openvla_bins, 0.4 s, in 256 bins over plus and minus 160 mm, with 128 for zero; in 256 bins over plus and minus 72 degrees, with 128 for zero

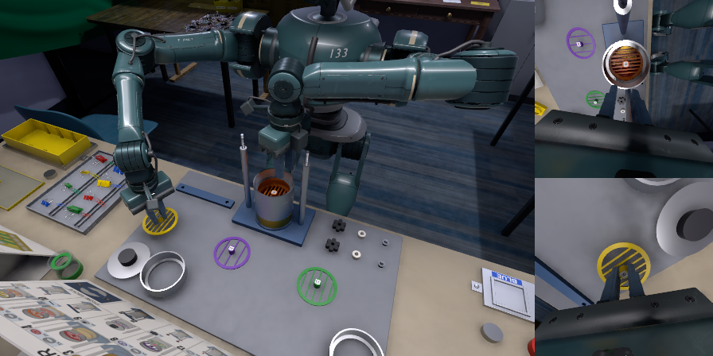R -287 103 798, 2 71 70, -73 49 -48, 14. L 38 -22 672, 2 71 70, 67 -53 52, 24. Base. Camera 672, -2 -71 -70

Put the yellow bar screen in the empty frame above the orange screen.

179 110 88 128 128 128 0 136 185 87 128 128 128 56 128 128 128
